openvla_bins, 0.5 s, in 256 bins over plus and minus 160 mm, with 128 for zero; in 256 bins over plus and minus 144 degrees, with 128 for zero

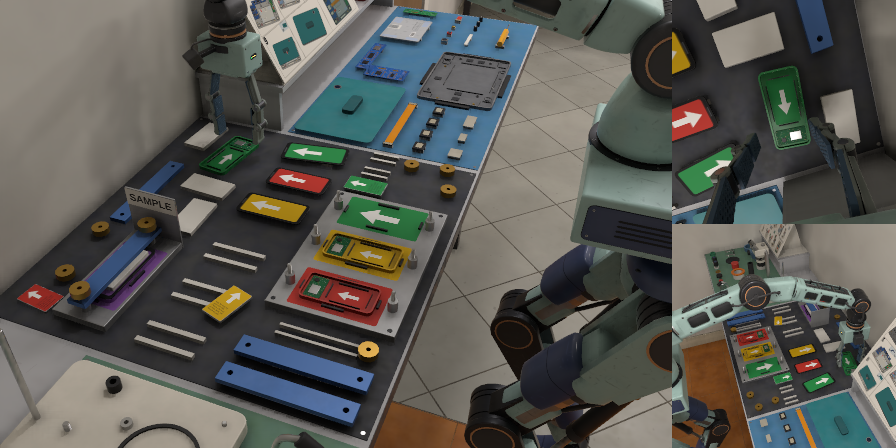R -184 -181 1272, 1 79 61, -90 -26 35, 72. Base. Camera 1477, 0 -79 -62

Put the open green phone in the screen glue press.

124 129 136 128 129 129 133 128 128 128
